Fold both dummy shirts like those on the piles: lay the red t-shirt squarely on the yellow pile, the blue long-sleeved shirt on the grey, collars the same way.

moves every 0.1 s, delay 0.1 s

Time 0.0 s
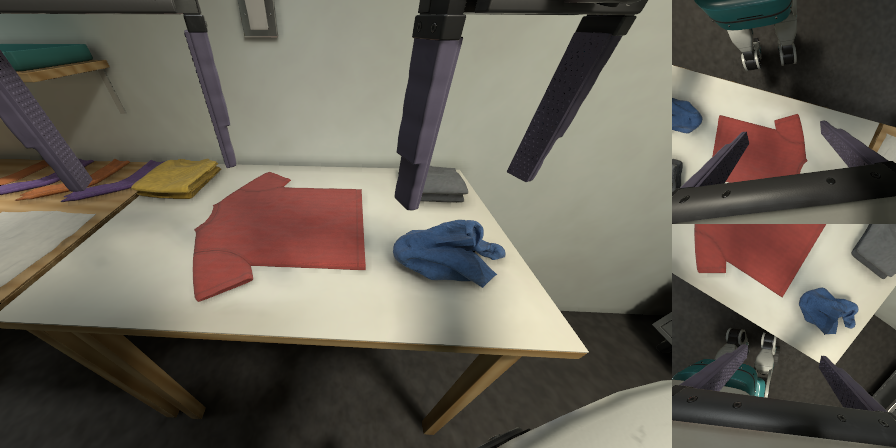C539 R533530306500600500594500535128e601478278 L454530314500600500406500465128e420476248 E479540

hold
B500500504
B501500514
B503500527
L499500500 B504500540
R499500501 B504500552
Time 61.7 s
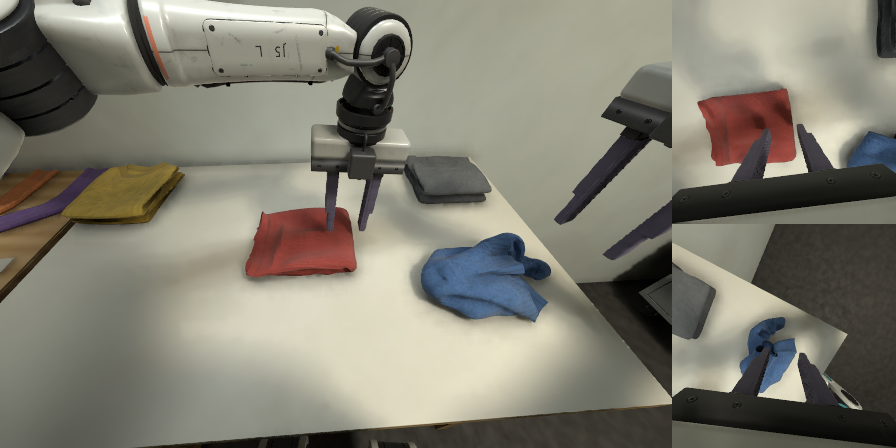C545 R584558306500600500533501406050e631518254 L505581332491600499599509506047e441509306 E503546

R500500500
hold
L500500500
L500506500
L500512500
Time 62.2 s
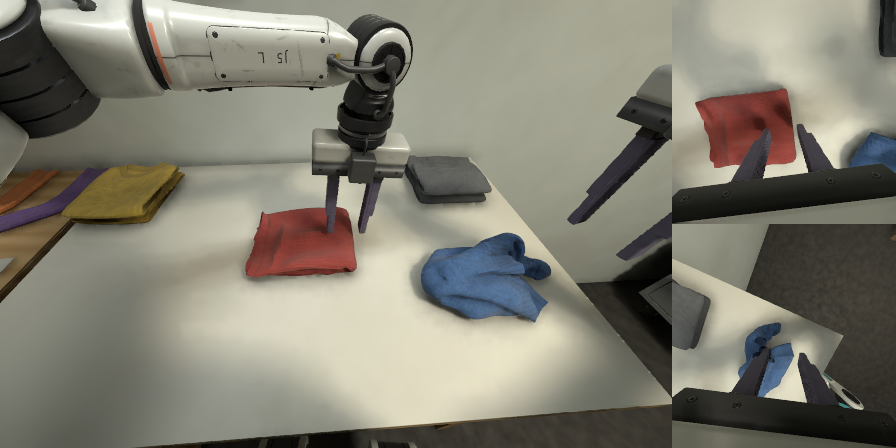C545 R585558306500600500532500405050e631517254 L505582332491600499599509506047e441510306 E503546

L500515500
L500513500
L500511500
L500510500
L500508500
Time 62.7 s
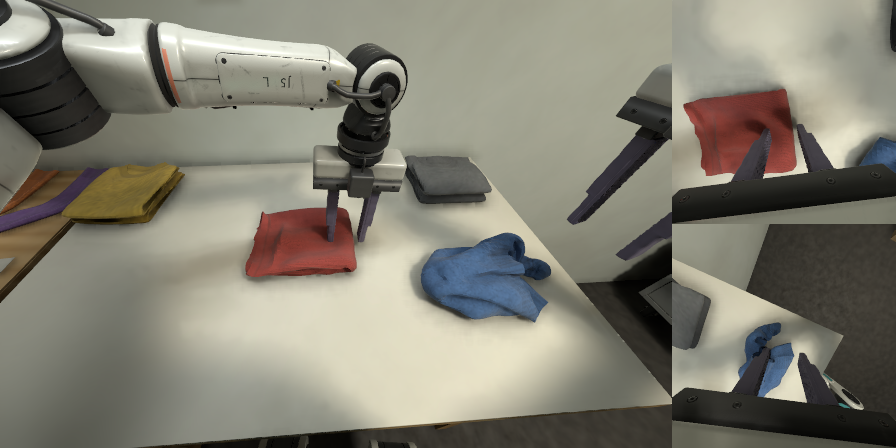C545 R584558306500600500532500405050e631517254 L505589332491600499599509506047e441513307 E503546

L500507500
L500506500
L500505500
hold
L500504500
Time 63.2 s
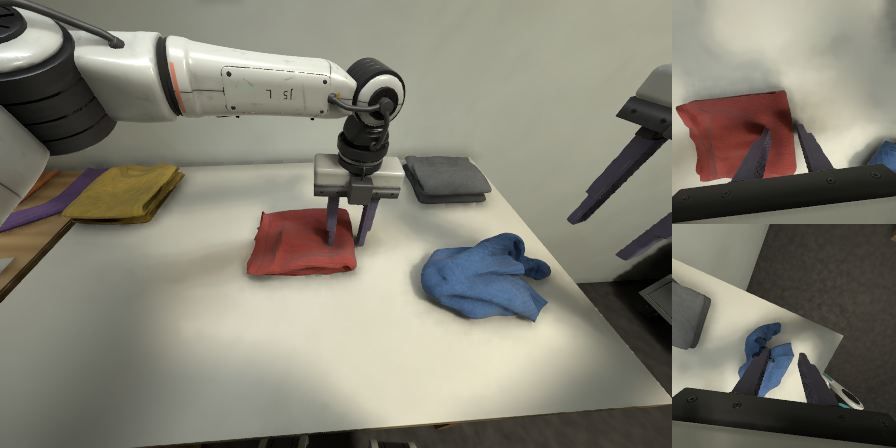C545 R584558306500600500532500405050e631517254 L505591333491600500599509506047e441514308 E503546

hold
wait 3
L499504500500500499494
L498504500500500499488
L497504500
L497504500500500500483
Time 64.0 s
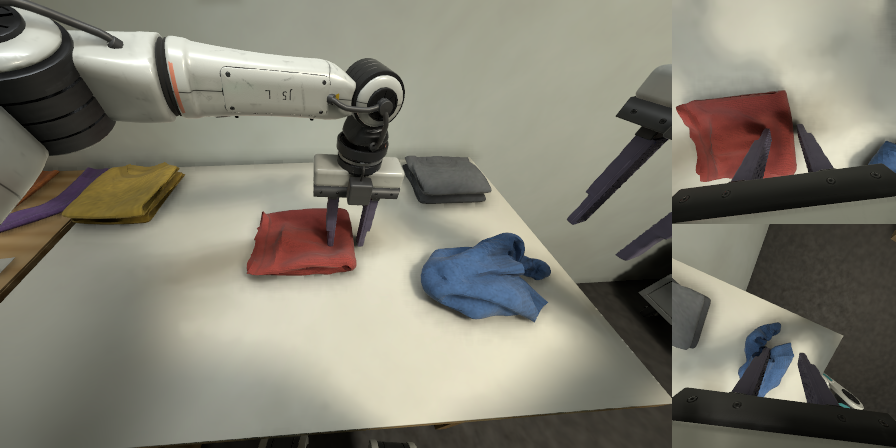C545 R584558306500600500532500405050e631517254 L505591333491600500599509506041e441514307 E503546

L497504500
L498504500499500499492
L498504500
L498505500500500499494
L498505499500500500500
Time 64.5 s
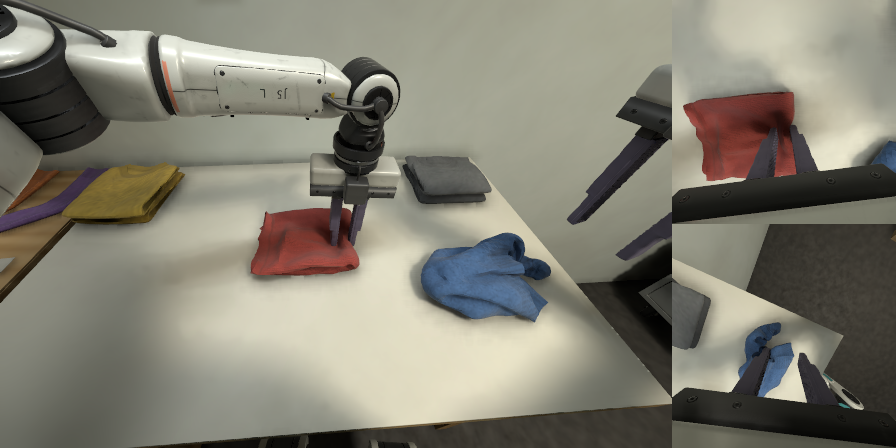C545 R584558306500600500532500405050e631517254 L504591333491600500599509506018e440514307 E503546

L498505499499500500494
L497505499
L496505499500500500493
L495505499500500500493
L494505500
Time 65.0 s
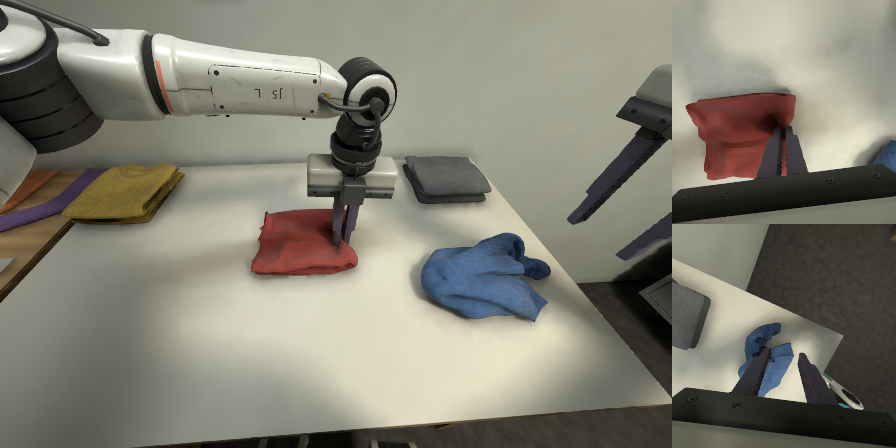C545 R584558306500600500532500405050e631517254 L503591332491600500599509506007e438513307 E503546

L495505500
hold
L497505500
L497504500
L496498500
L494491500499500499500
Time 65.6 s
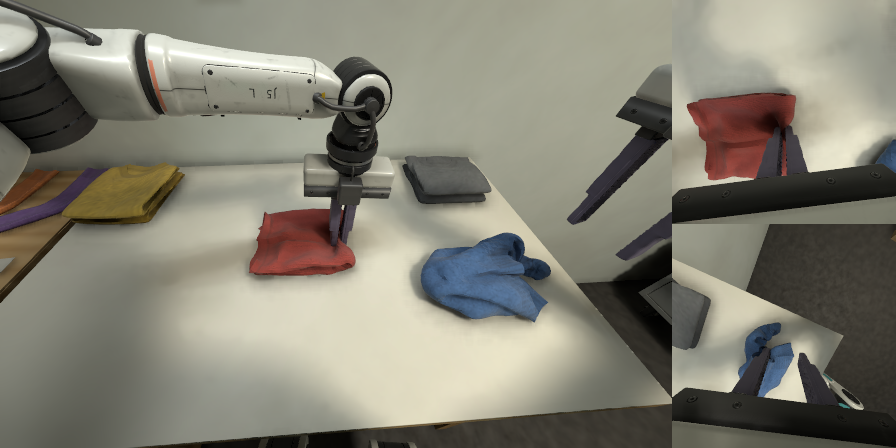C545 R584558306500600500532500405050e631517254 L501590332491600500599509506007e437513307 E503546

L494486500
L496484500500500499500
L497484500500500499500
L496483500500500499500
L496483500500500499500
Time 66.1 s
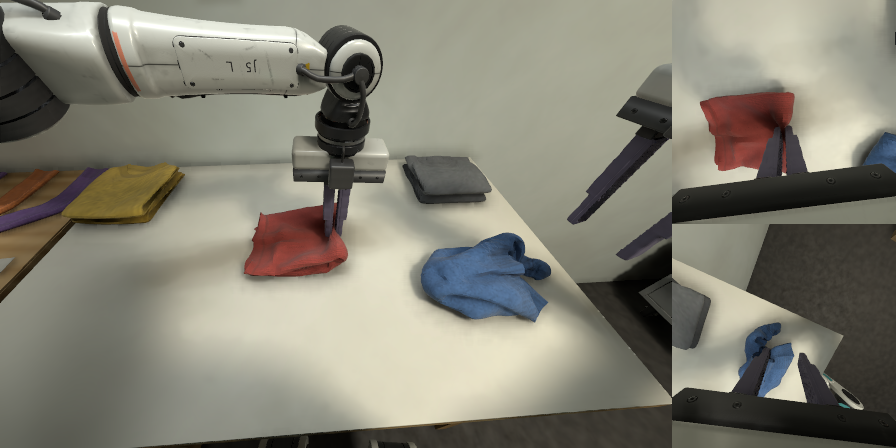C545 R584558306500600500532500405050e631517254 L499582332494600499600506506007e433510306 E503546

L497485499500500499500
L498491500500500499500
hold
L500500500
hold
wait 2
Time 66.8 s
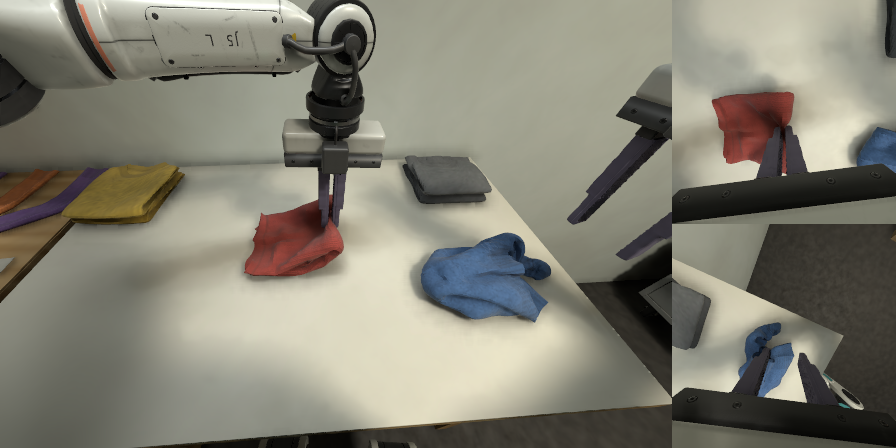C545 R584558306500600500532500405050e631517254 L498578332495600500600505506007e432508305 E503546

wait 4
L493487499500500499500
L486475499
L483471499500500498500
L483473499500500498500
L483474499
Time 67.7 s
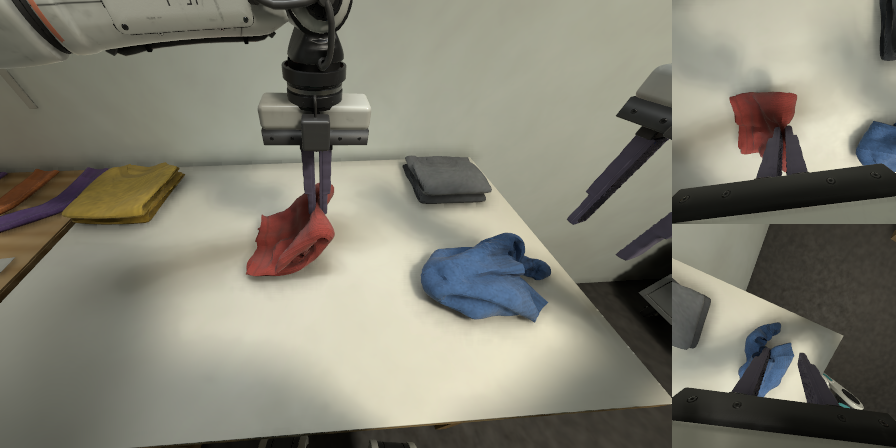C545 R584558306500600500532500405050e631517254 L491566332498600500600502506007e424504302 E503546

L483475498500500499500e485488490
L483477499500500498500
L482478499
L482480499500497499500
L483481499500495500500
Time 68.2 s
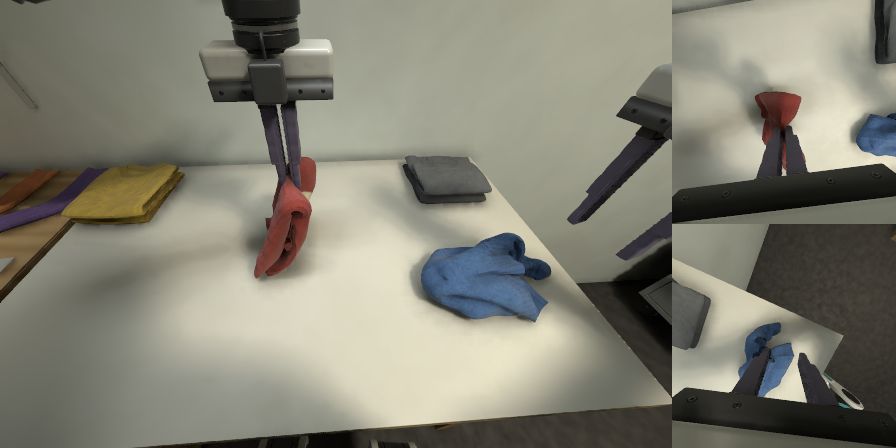C545 R584558306500600500532500405050e631517254 L482554331500600500600500508007e416499297 E503546

L483481499500494500500
L482482500500493500500
L481483501500493500500
L482484501499493501500
L482484501499493501500
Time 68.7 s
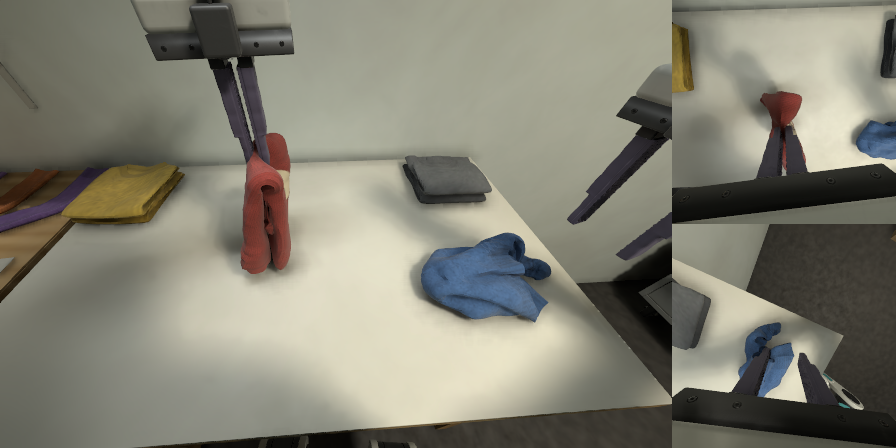C545 R585558306500600500532500405050e631517254 L472544331500600500598500520007e410496293 E503546

L482485501500494500500
L481487501500494500500
L482489501500494500500e492492490
L489494501500496501500
L497497500
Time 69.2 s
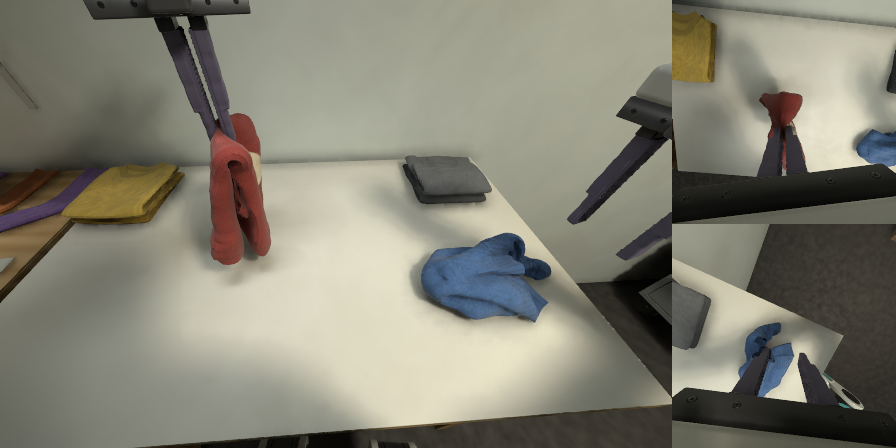C545 R584558306500600500532500405050e631517254 L463538332500600500595500530007e406493288 E503546

hold
hold
hold
hold
hold
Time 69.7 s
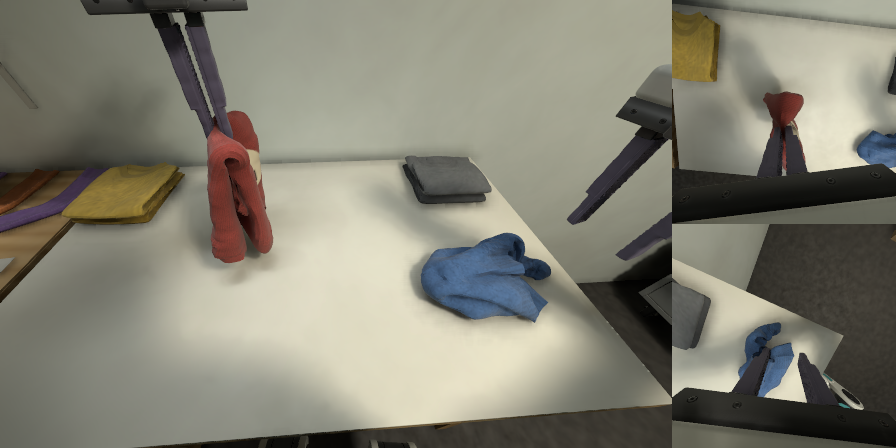C545 R584558306500600500532500405050e631517254 L463538332500600500595500530007e406493288 E503546

hold
hold
hold
hold
hold
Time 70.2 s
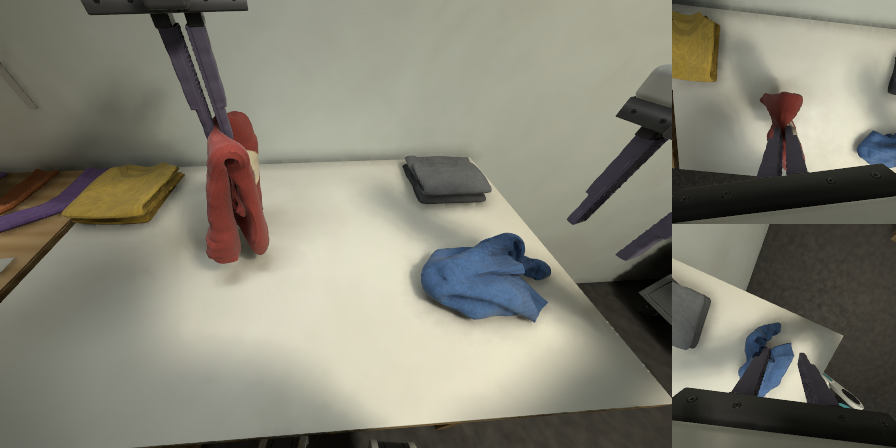C545 R584558306500600500532500405050e631517254 L463538332500600500595500530007e406493288 E503546

hold
hold
hold
hold
hold
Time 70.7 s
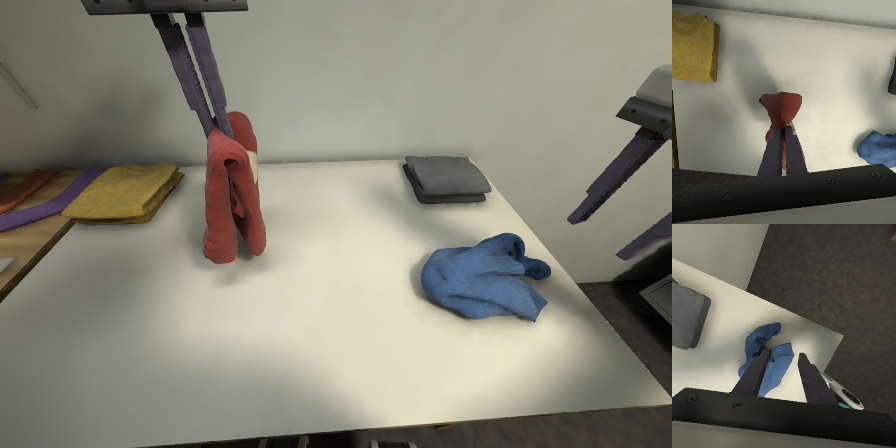C545 R584558306500600500532500405050e631517254 L463538332500600500595500530007e406493289 E503546

hold
hold
hold
hold
hold
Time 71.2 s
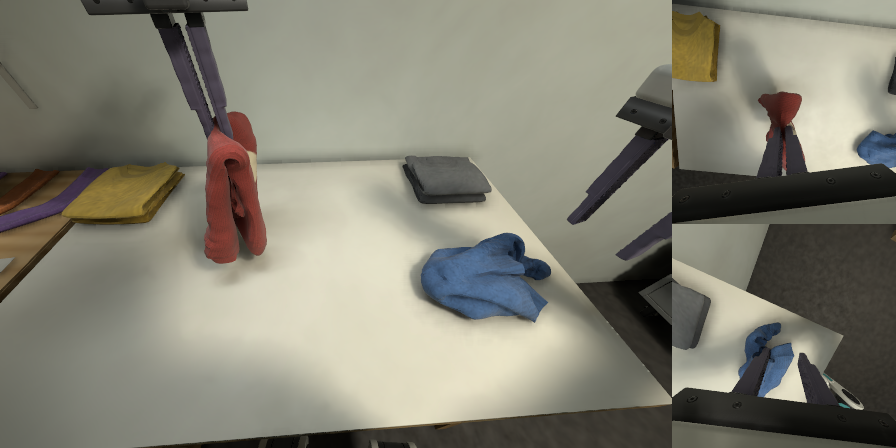C545 R584558306500600500532500405050e631517254 L463538332500600500595500530007e406493289 E503546

hold
hold
hold
hold
hold
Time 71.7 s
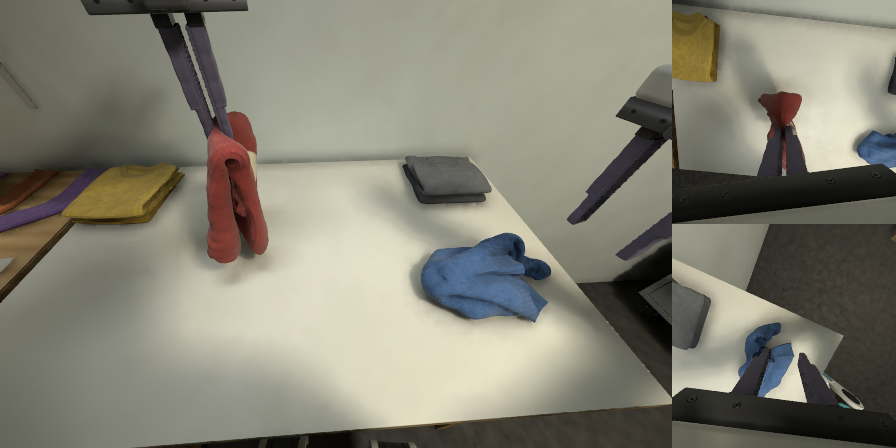C545 R584558306500600500532500405050e631517254 L463538332500600500595500530007e406493288 E503546

hold
hold
hold
hold
hold
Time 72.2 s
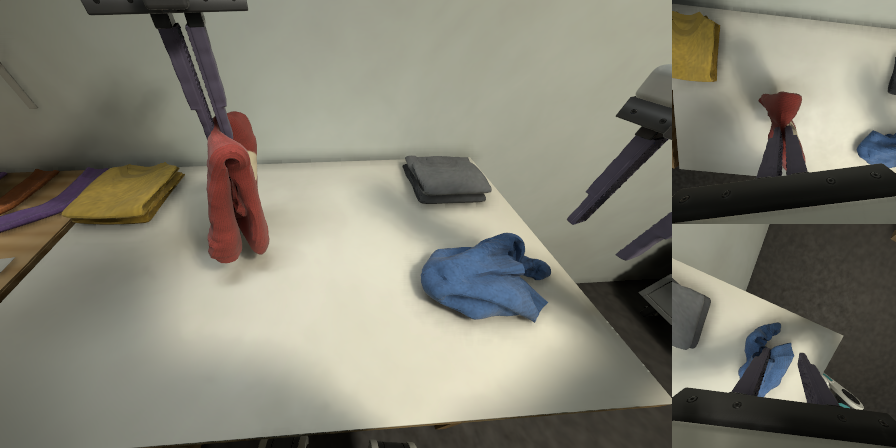C545 R584558306500600500532500405050e631517254 L463538332500600500595500530007e406493288 E503546

hold
hold
hold
hold
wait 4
L483497503503493499500
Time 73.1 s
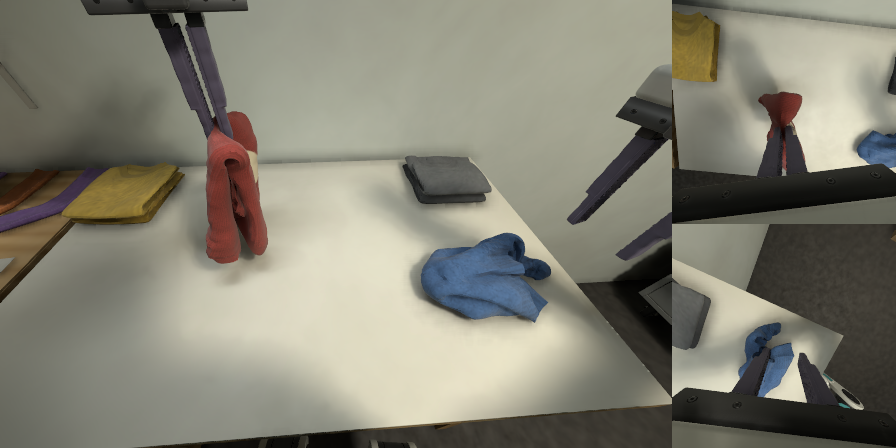C545 R584558306500600500532500405050e631517254 L463538332500600500595500530007e406493288 E503546

L467495506506487498500
L460494507506485497500
L462494508506486497500
L463494509506486498500
L464494510506485499500
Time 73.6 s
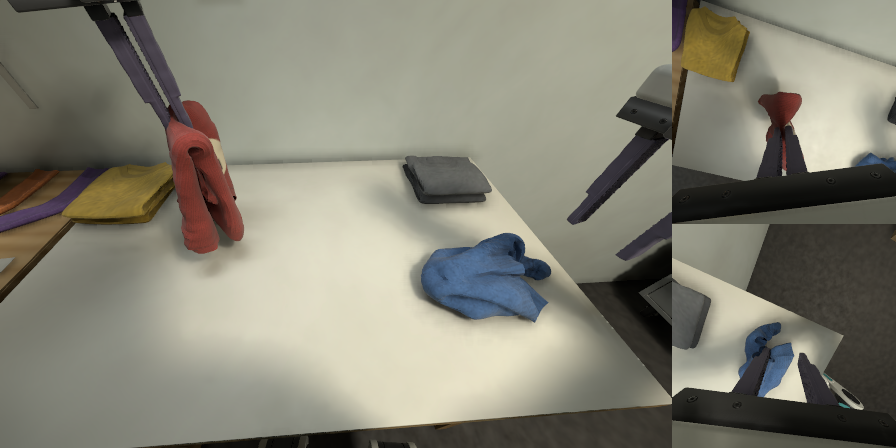C545 R584558306500600500532500405050e631517254 L446535335503599510586492551007e392497279 E503546

L465495511506485498500
L467495511507486498500e484505484
L467495511507486498500e486504485
L468496512506485499500
L470497514506485499500
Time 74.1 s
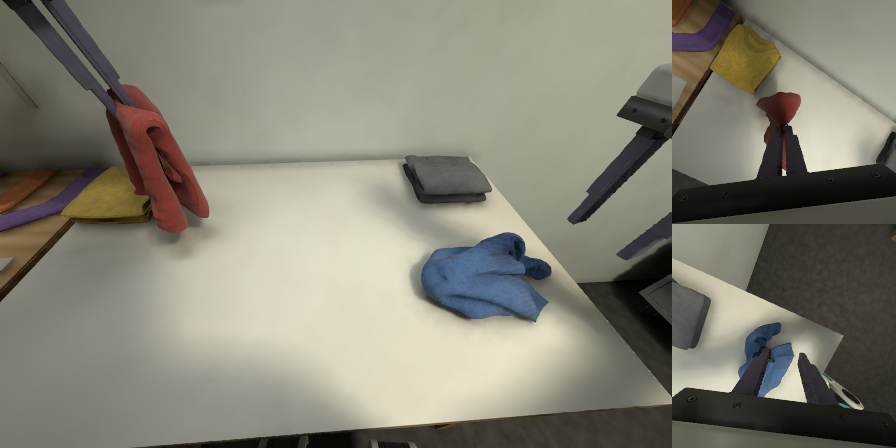C545 R585558306500600500532500405050e631517254 L427532341502597523568482571006e383500272 E503546

L471498514507485498500
L472498513507485498500
L474499514507486498500
L475499515507488497500
L475500515507490496500
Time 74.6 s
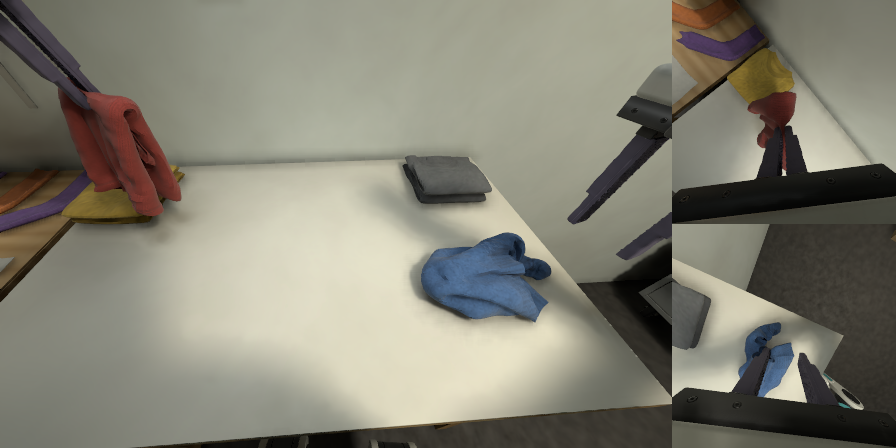C545 R584558306500600500532500405050e631517254 L412531349499594535546470584006e378504268 E503546

L476500516508492496500
L477500518508492496500
L478500519508491495500
L479500519508491495500
L478500520508491496500e495506494
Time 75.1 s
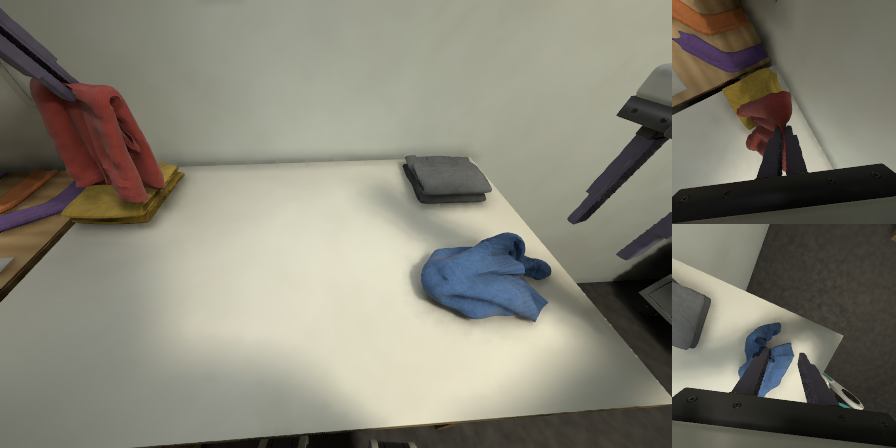C545 R584558306500600500532500405050e631517254 L399531358500588548528454585006e375509265 E503546

L479500521508492496500e497503497
L480500521508492495500
L481501522508491495500
L482501523508491495500
L484501523508492496500
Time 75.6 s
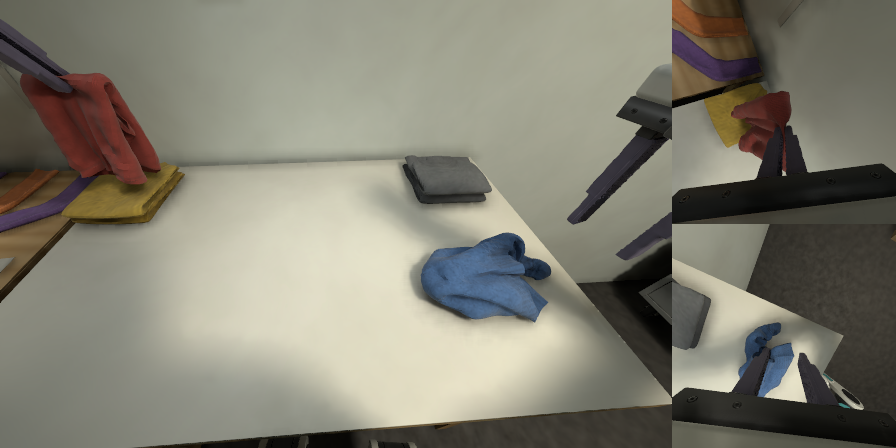C545 R584558306500600500532500405050e631517254 L388532370499580560510441580006e373512265 E503546

L485501524508491496490
L486501523508492496500
L492501514505495497500
L497500505
hold
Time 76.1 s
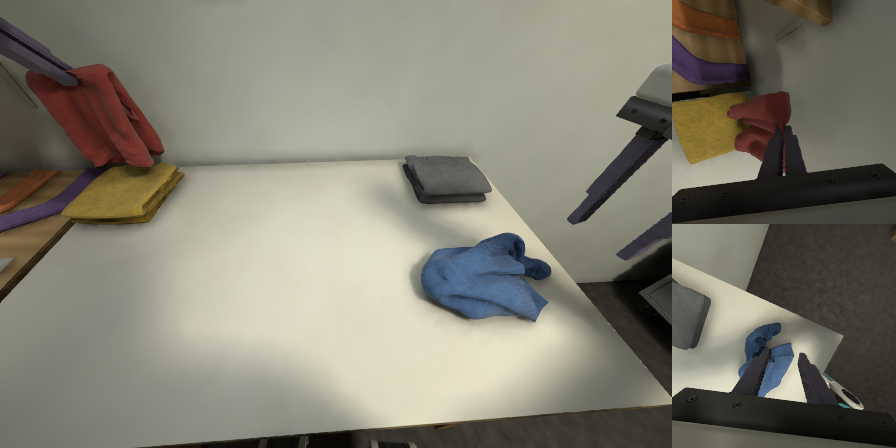C545 R585558306500600500532500405050e631517254 L381533380496573568495432573005e374513266 E503546

hold
hold
hold
hold
hold
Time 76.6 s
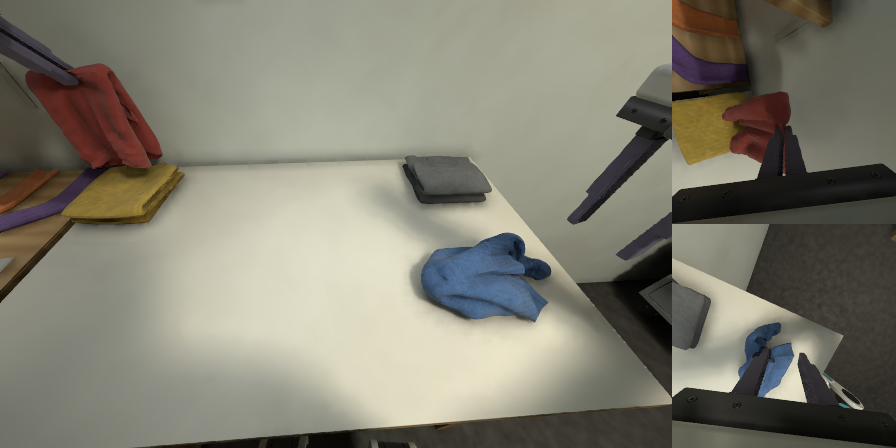C545 R584558306500600500532500405050e631517254 L381533381496573568496432573005e374513266 E503546

hold
hold
hold
hold
hold
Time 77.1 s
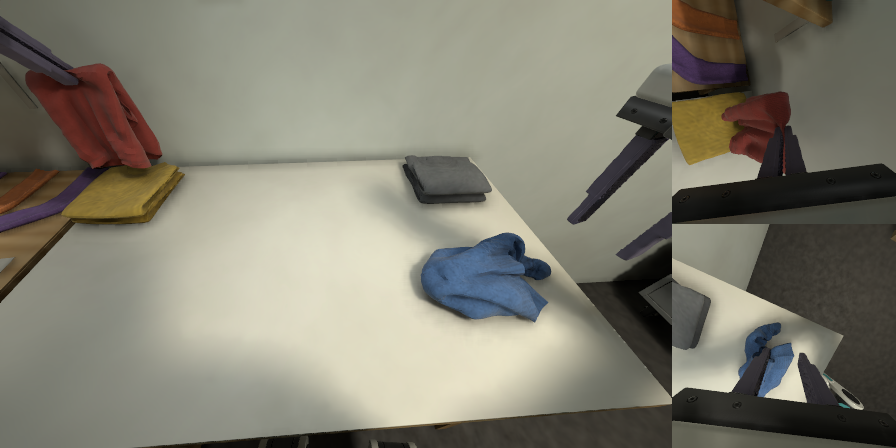C545 R584558306500600500532500405050e631517254 L381533381496573568496432573005e374513266 E503546

hold
hold
hold
hold
hold
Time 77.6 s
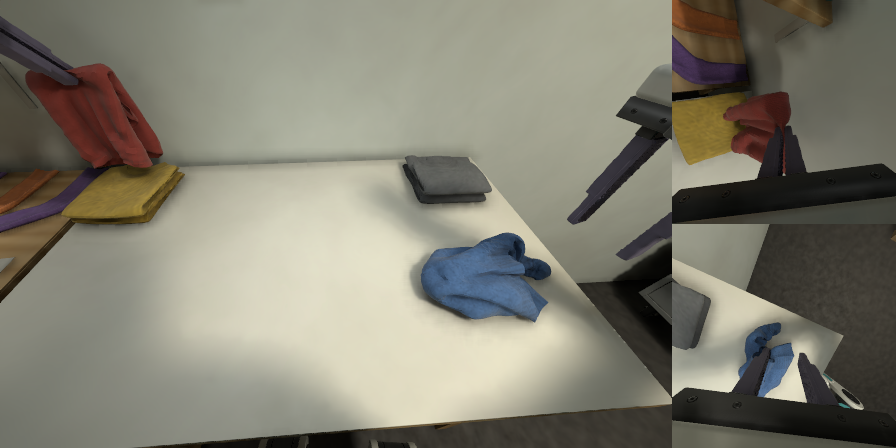C545 R584558306500600500532500405050e631517254 L381533381496573568496432573005e374513266 E503546

hold
hold
hold
hold
hold
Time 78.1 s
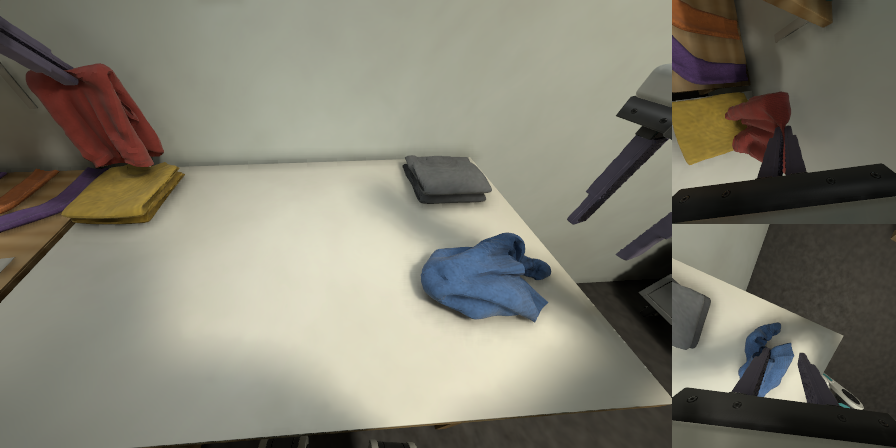C545 R584558306500600500532500405050e631517254 L381533381496573568496432573005e374513266 E503546

hold
hold
hold
hold
hold
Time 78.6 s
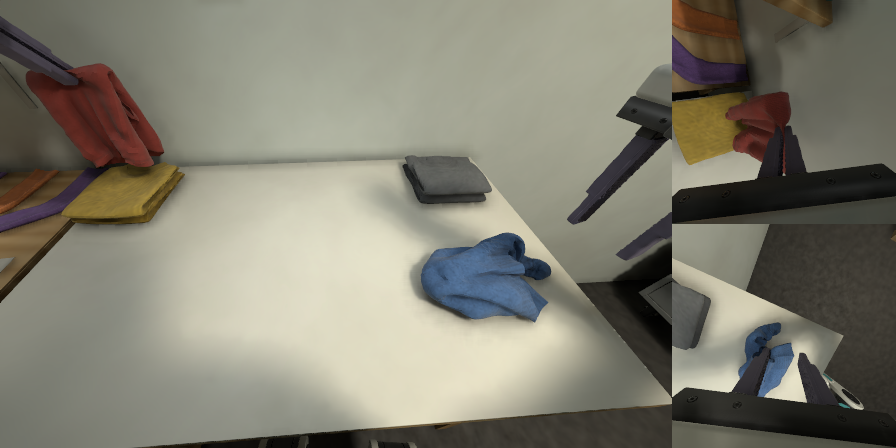C545 R584558306500600500532500405050e631517254 L381533381496573568496432573005e374513266 E503546

hold
hold
hold
hold
hold
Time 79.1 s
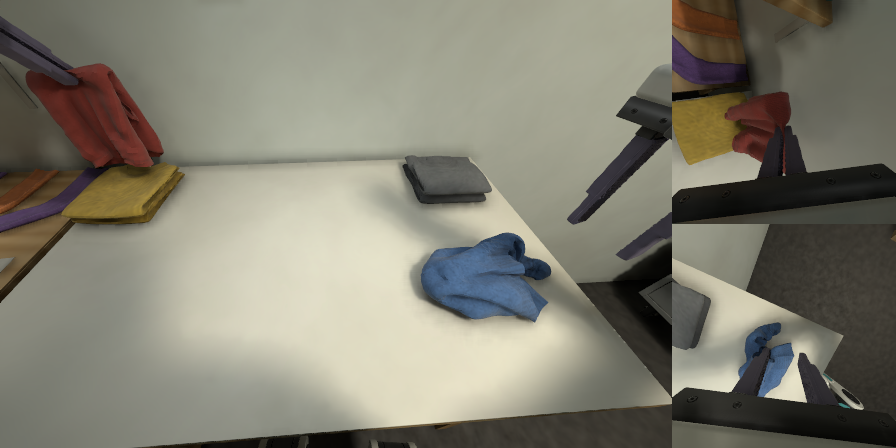C545 R584558306500600500532500405050e631517254 L381533381496573568496432573005e374513266 E503546

hold
hold
hold
hold
hold
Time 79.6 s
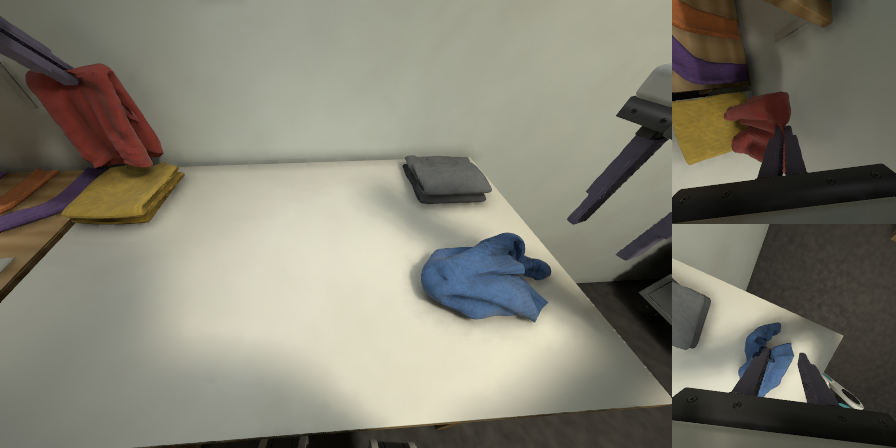C545 R584558306500600500532500405050e631517254 L381533381496573568496432573005e374513266 E503546

hold
L499500509499500500500
L497500517
L496501520498500500500
L496501518498500500500
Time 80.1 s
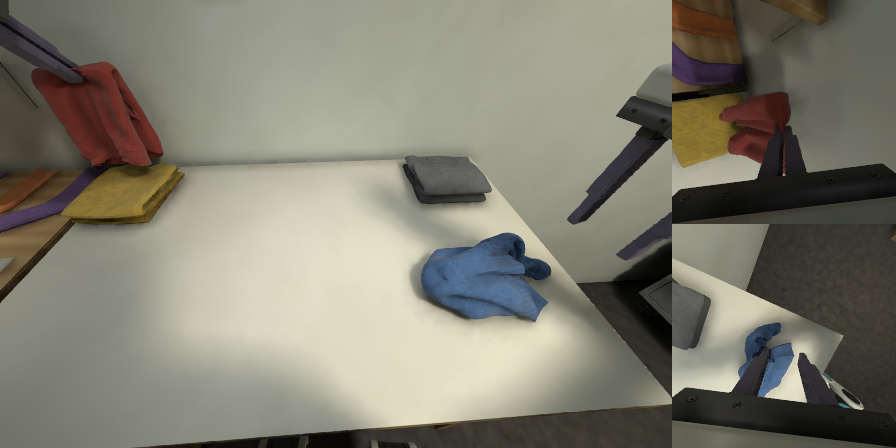C545 R584558306500600500532500405050e631517254 L380533386496575566496434575005e378511272 E503546

L497500516498499500500
L498501513
L498502509499500500500
L499502506498500500500
L499503504
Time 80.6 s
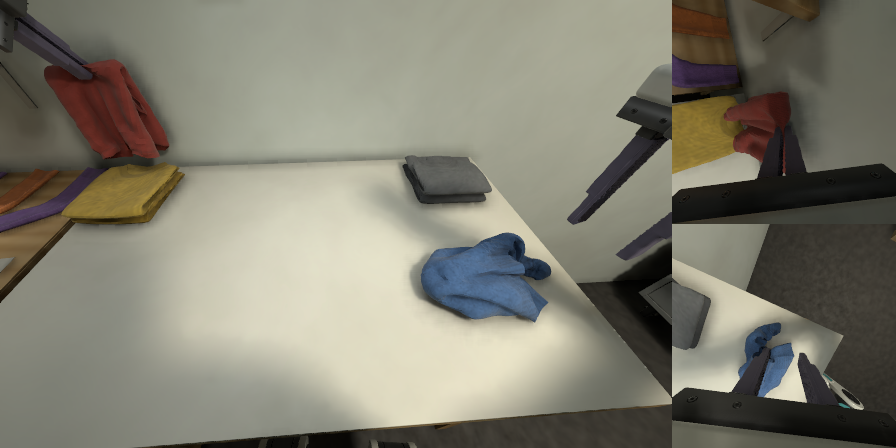C545 R585558306500600500532500405050e631517254 L379534393496577563495437577005e385509280 E503546

L500504502
L499507500
L499509499
L500511500
L501512501
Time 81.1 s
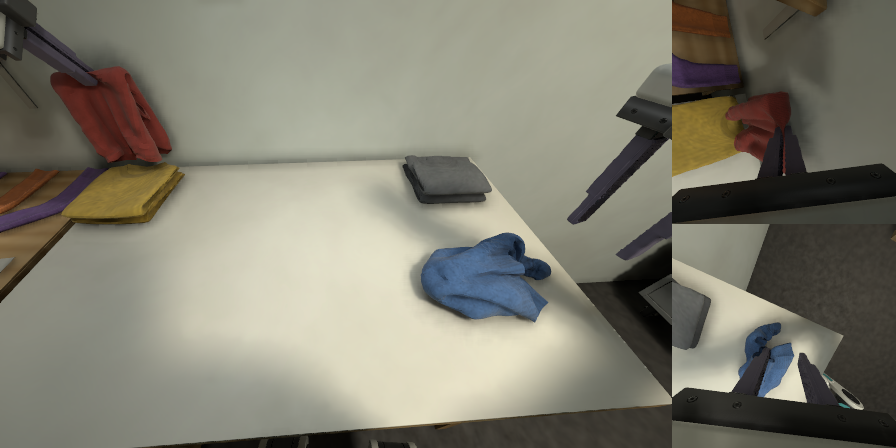C545 R584558306500600500532500405050e631517254 L379538393496578563495437577005e383511280 E503546

L500514500
L500513500
L500508500
hold
hold
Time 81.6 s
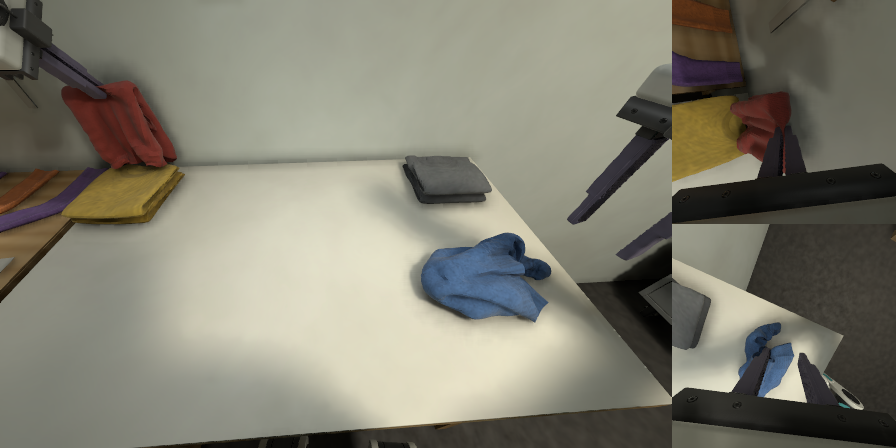C545 R584558306500600500532500405050e631517254 L379543393496578563495437577005e382513279 E503546

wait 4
L500500499
L500502496
L500504491501500500500e491500488
L500504488
L501504487501500499500
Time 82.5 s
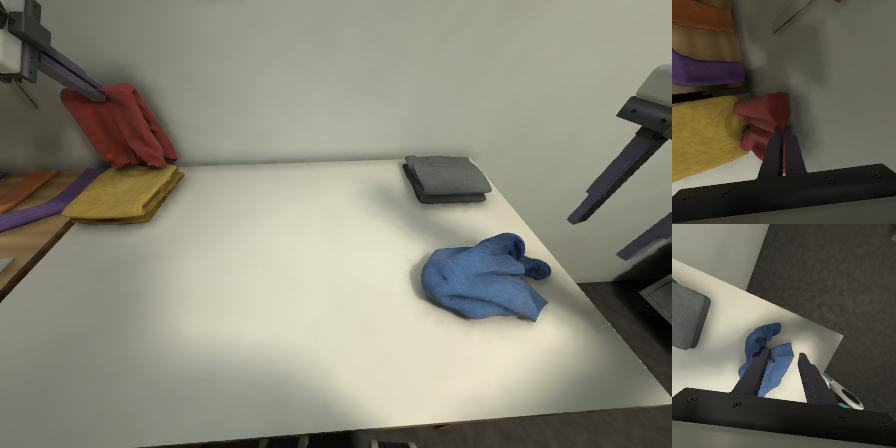C545 R584558306500600500532500405050e631517254 L379544391496577564496436577005e379513275 E503546

L501505485501500499500
L501505483502500500500
L501505482502500500500
L502505481
L502505480501500500500
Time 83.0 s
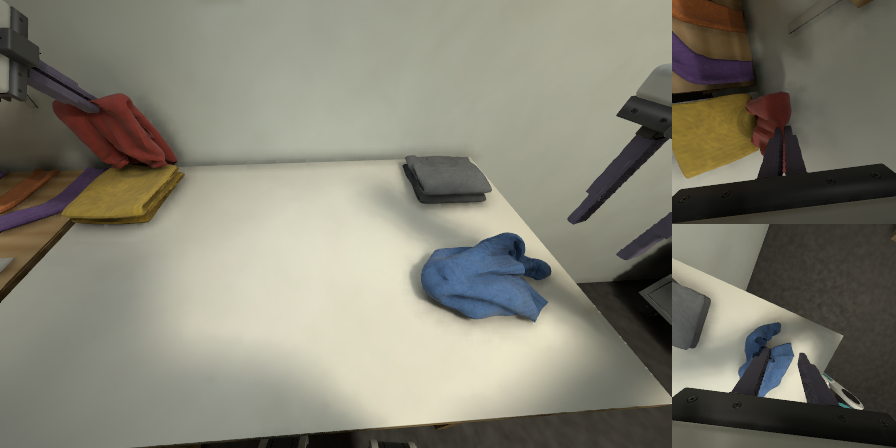C545 R584558306500600500532500405050e631517254 L379547382496575566495434575005e372518265 E503546

L501506480502500500500
L501508481502500500500
L501509481502500500500
L501510481502500500500
L501511481503500499500
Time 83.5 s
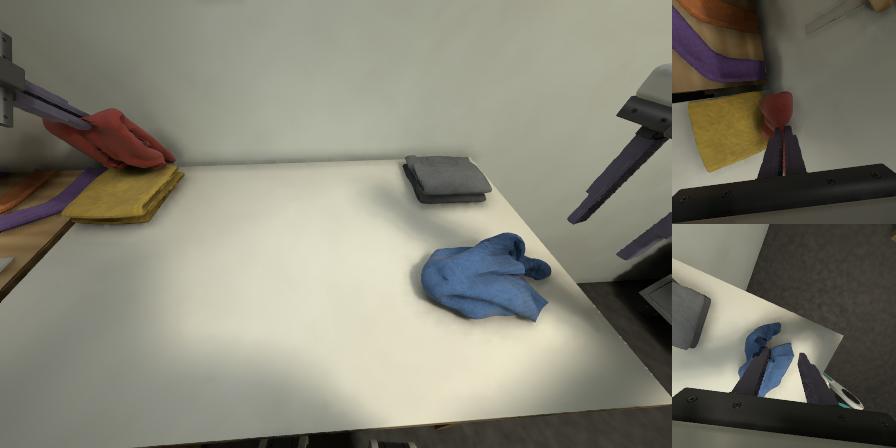C545 R584558306500600500532500405050e631517254 L380551371495572569496431572005e366525253 E503546

L502512482503500499500
L502513483502500500500
L501508489
L500503496
hold
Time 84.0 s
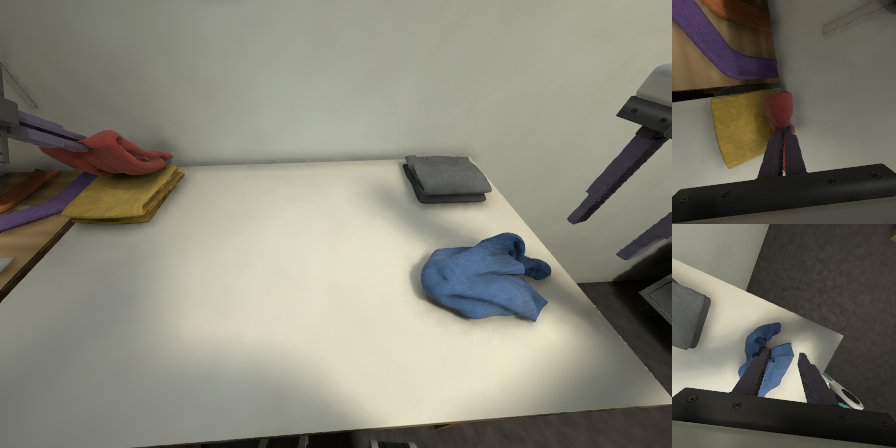C545 R584558306500600500532500405050e631517254 L381556363496570572496428570005e364531246 E503546

hold
hold
L500500500501500500500
hold
hold
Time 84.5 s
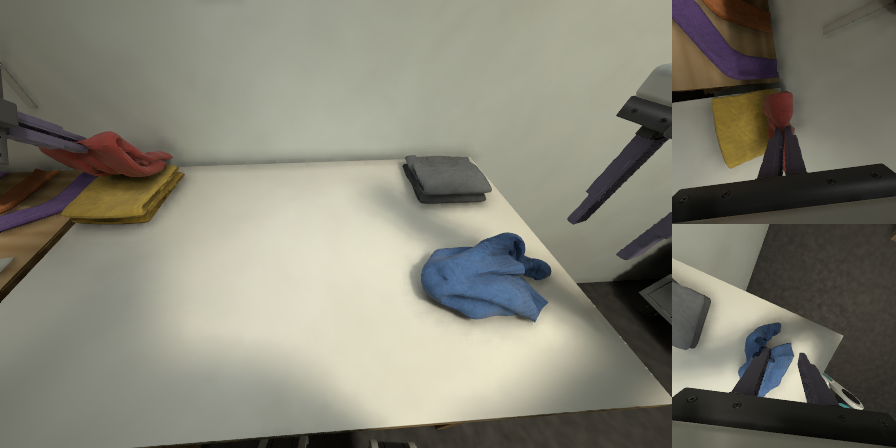C545 R584558306500600500532500405050e631517254 L381556363496569572496428569005e364531245 E503546

hold
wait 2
L501507492
L501514484
L501517481501500500500
L501517483
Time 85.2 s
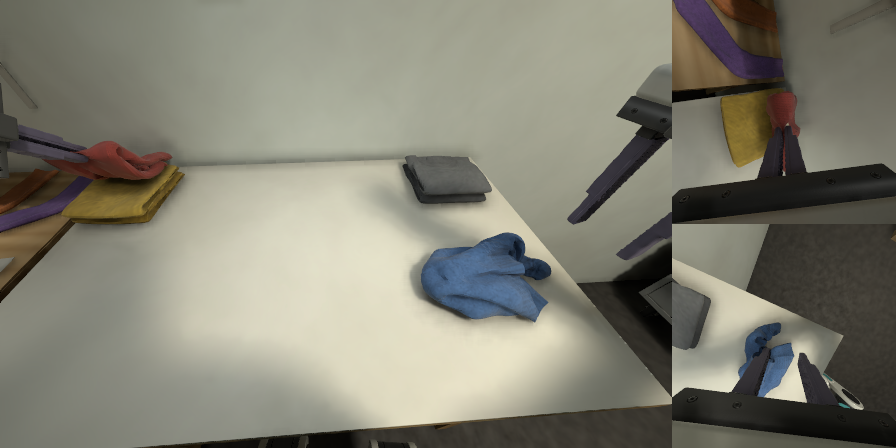C545 R584558306500600500532500405050e631517254 L381561357495569572496428569005e363535240 E503546

L501516485501500500500
L501515487
L501515489
L501515490501500499500
L501514491
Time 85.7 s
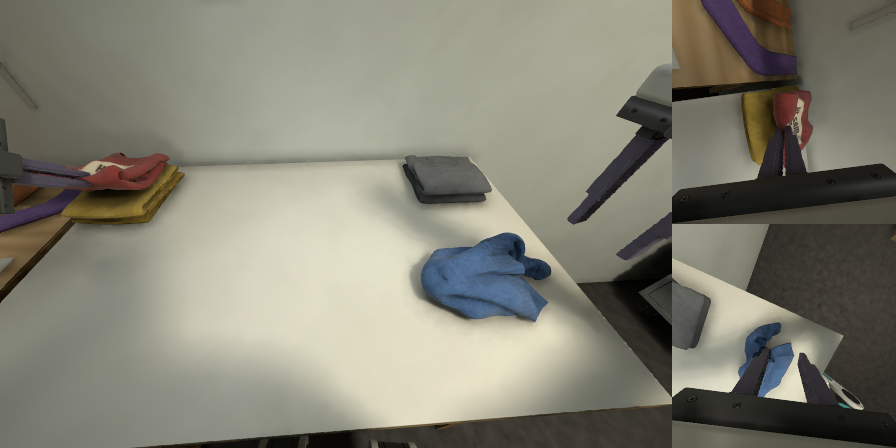C545 R584558306500600500532500405050e631517254 L382570351496568573496427568005e363540231 E503546

L501513492501500500500e501510488
L501513493e501510489
L501513494501500500500
L501512495501500500500
L501511496501500500500
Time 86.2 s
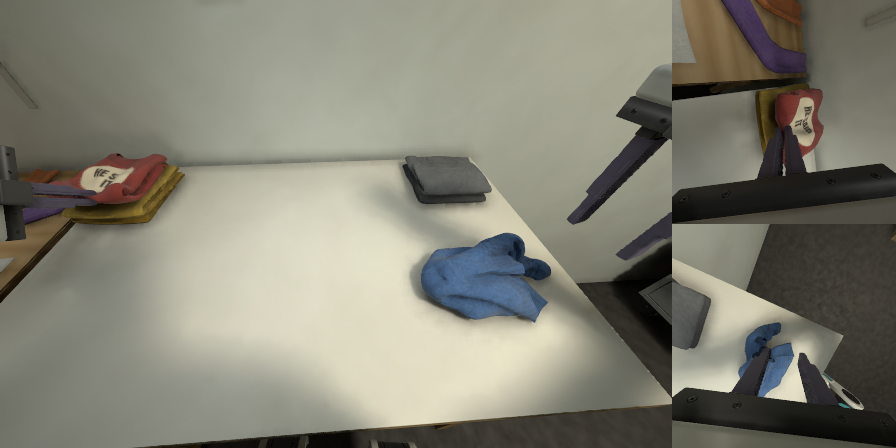C545 R584558306500600500532500405050e631517254 L382577347496566575496425566005e363545226 E503546

L500507498
hold
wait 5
L500500500500500500510
L500499499499500500512
hold
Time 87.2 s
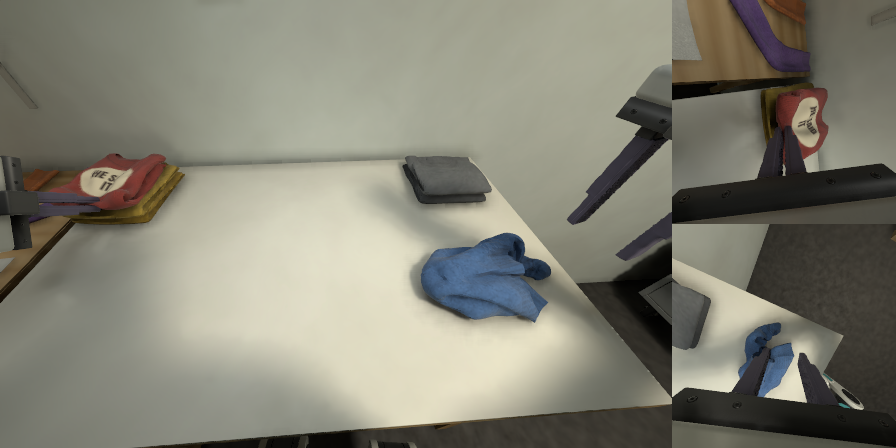C545 R584558306500600500532500405050e631517254 L382579346496566575496425566005e363545225 E503546

L500499499499500500521
L500499499498500500500
L500498499498500500500
L500497496497500500500
L500496492495500499503
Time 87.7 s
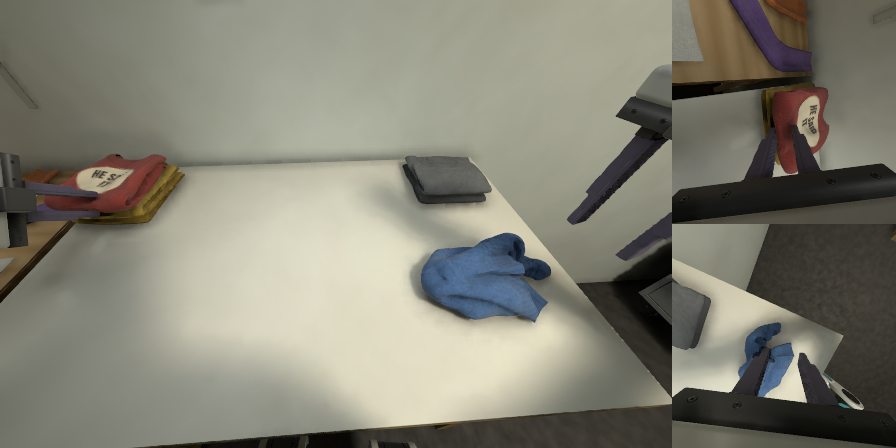C545 R584558306500600500532500405050e631517254 L382578346496569573496427569026e363544226 E503546

L501495489494500499500
L501494487494500500500
L501493488494500500500
L500492491493500500503
L500491496492500499500
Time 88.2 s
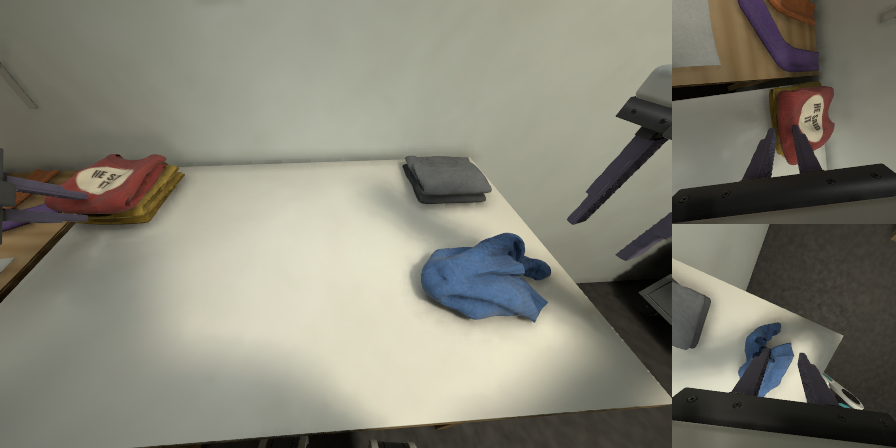C545 R584558306500600500532500405050e631517254 L383575340496576565496435576032e363543228 E503546

L501490500491500499500
L501487502490500500500
L501484503490500500504
L501482505490500499500
L501481507490499499500
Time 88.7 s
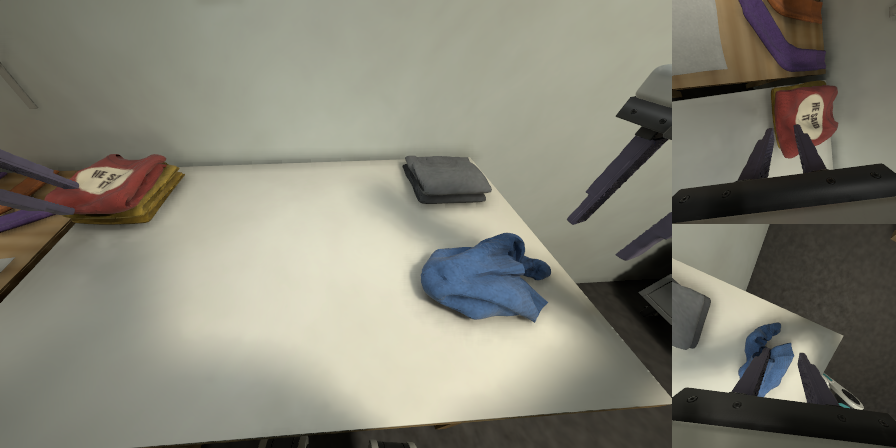C545 R584558306500600500532500405050e631517254 L383567340497587550495450586036e363534241 E503546

L502479508490500500500
L503478510490500500504
L502476513490500500500
L502476514491500500500e515470532
L502485509495500500500e510481518
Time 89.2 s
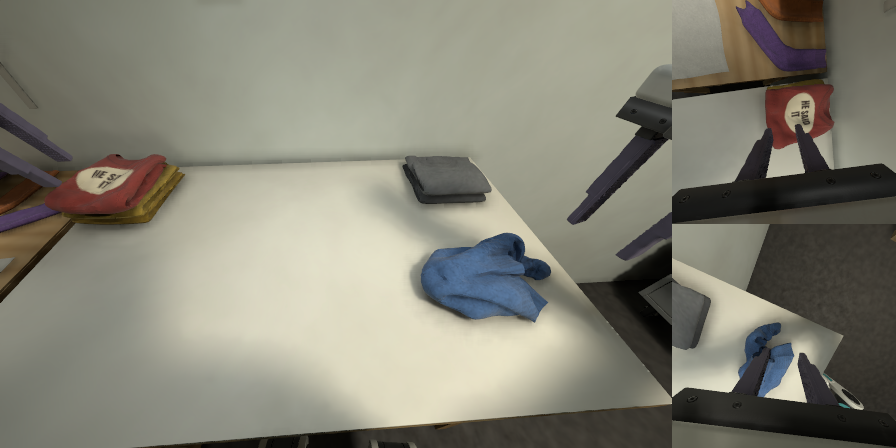C545 R584558306500600500532500405050e631517254 L384555345498595532495468594040e369520259 E503546

L500494503
L499501500500499500500
hold
hold
L499500507500508503504
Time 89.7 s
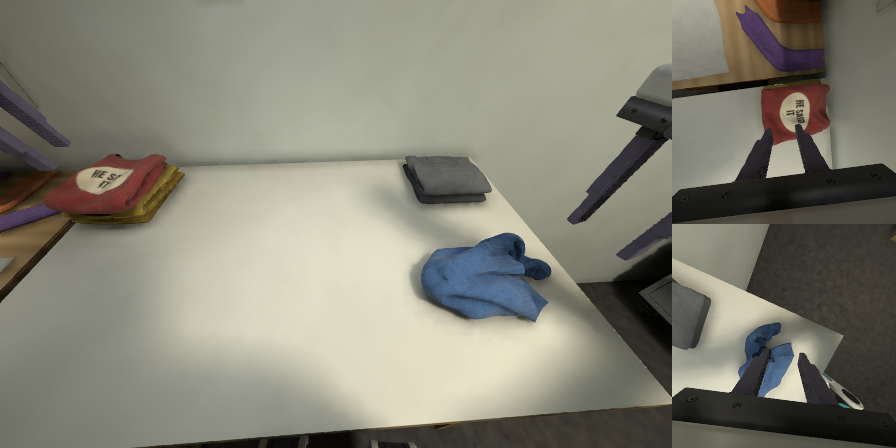C545 R584558306500600500532500405050e631517254 L385553347498596529494471595040e369518260 E503546

L497501514500516505507
L498502517500519506500
L498502517501519506510
L498503516501518506500
L498504516501518506504
